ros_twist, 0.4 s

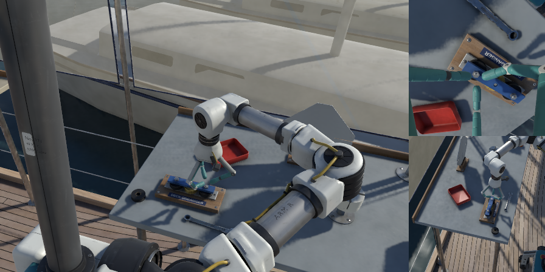R 535 -109 58, 6 1 -100, -4 100 1, 21, tips 0 -17 168, 15 8 168, -15 8 168. Camera -216 -291 855, 77 20 -61, 28 -96 4

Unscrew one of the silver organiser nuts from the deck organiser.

twist: {linear: {x: 0.004, y: -0.001, z: -0.011}, angular: {x: -0.01, y: 0.06, z: -0.07}}
gripper: {position: 0.021}
thumb: {thumb_x: 0.000, thumb_y: 0.000, thumb_z: 0.000}
index: {index_x: 0.000, index_y: 0.000, index_z: 0.000}
middle: {middle_x: 0.000, middle_y: 0.000, middle_z: 0.000}
